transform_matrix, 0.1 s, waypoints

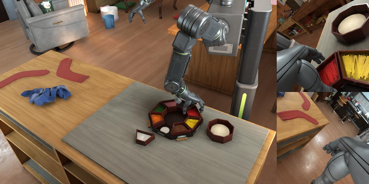R 565 -59 1135, 0 0 -100, 100 0 0, 81, tips 13 -10 103, 18 89 104, 3 90 105, -11 90 102, -24 88 86. L 119 415 904, 1 0 -100, 88 47 1, 67, tips 12 1 104, 20 -79 105, 5 -79 105, -8 -34 52, -18 -33 47. Base. Camera -20 1296 1681, 34 -73 -59, -93 -36 -9
right matrix: 0.000 1.000 -0.002 0.565 1.000 0.000 -0.002 -0.059 -0.002 -0.002 -1.000 1.135; gripper: 0.081; thumb: 0.013 -0.010 0.103; index: 0.018 0.089 0.104; middle: 0.003 0.090 0.105; ring: -0.011 0.090 0.102; little: -0.024 0.088 0.086
left matrix: -0.470 0.882 0.007 0.119 0.882 0.470 -0.001 0.415 -0.004 0.006 -1.000 0.904; gripper: 0.067; thumb: 0.012 0.001 0.104; index: 0.020 -0.079 0.105; middle: 0.005 -0.079 0.105; ring: -0.008 -0.034 0.052; little: -0.018 -0.033 0.047
base: 0.000 0.000 0.000

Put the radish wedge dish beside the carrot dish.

right matrix: 0.000 1.000 -0.001 0.566 1.000 0.000 -0.001 -0.060 -0.001 -0.001 -1.000 1.135
left matrix: -0.470 0.883 0.007 0.122 0.883 0.470 -0.001 0.420 -0.005 0.006 -1.000 0.934; thumb: 0.012 0.000 0.104; index: 0.020 -0.078 0.105; middle: 0.005 -0.078 0.105; ring: -0.008 -0.034 0.054
